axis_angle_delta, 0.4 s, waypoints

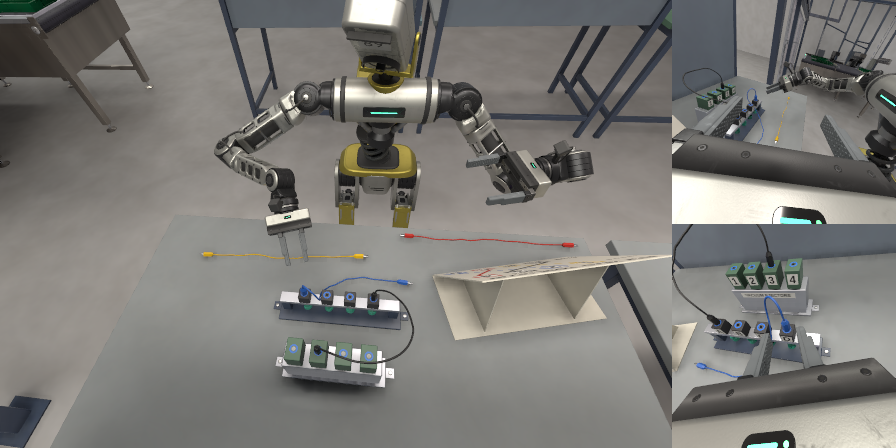R 510 -204 178, 80 27 -53, 33 -95 1, 35. L 365 223 336, 20 -98 -7, -98 -20 -1, 110. Base. Camera 885 -36 842, -59 -10 -80, -10 99 -5

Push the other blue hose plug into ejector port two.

right position: -0.1 1.1 0.7; rotation: 0.81 0.55 -0.22 2.3
left position: 0.0 0.0 0.0
base: 0.0 0.0 0.0
